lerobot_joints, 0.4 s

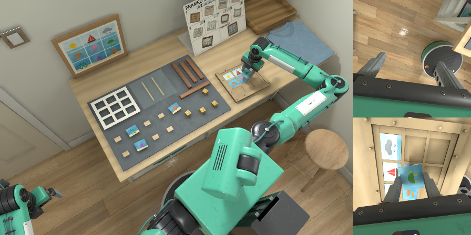R joints 80 101 -84 109 91 -87 95, 383 -617 69, -1 0 -100, -100 -5 1, 46. L joints 6 103 12 109 109 -102 22, 423 521 267, 0 0 -100, 0 -100 0, 110. Torso joints 553. Base. Camera 75 247 1188, 29 -30 -91, -67 -74 3
{"right_j1.pos": 80.4, "right_j2.pos": 100.9, "right_j3.pos": -84.2, "right_j4.pos": 108.6, "right_j5.pos": 90.7, "right_j6.pos": -86.5, "right_j7.pos": 94.9, "right_grip.pos": 41, "left_j1.pos": 6.0, "left_j2.pos": 103.4, "left_j3.pos": 12.0, "left_j4.pos": 109.1, "left_j5.pos": 108.9, "left_j6.pos": -102.1, "left_j7.pos": 21.9, "left_grip.pos": 100, "t1.pos": 553.3, "forward.pos": 0.0, "left.pos": 0.0, "turn_left.pos": 0.0}

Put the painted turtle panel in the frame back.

{"right_j1.pos": 78.0, "right_j2.pos": 102.3, "right_j3.pos": -86.1, "right_j4.pos": 102.5, "right_j5.pos": 90.8, "right_j6.pos": -82.3, "right_j7.pos": 102.2, "right_grip.pos": 40, "left_j1.pos": 5.9, "left_j2.pos": 103.4, "left_j3.pos": 12.0, "left_j4.pos": 109.1, "left_j5.pos": 109.0, "left_j6.pos": -102.1, "left_j7.pos": 21.8, "left_grip.pos": 100, "t1.pos": 553.2, "forward.pos": 0.0, "left.pos": 0.0, "turn_left.pos": 0.0}
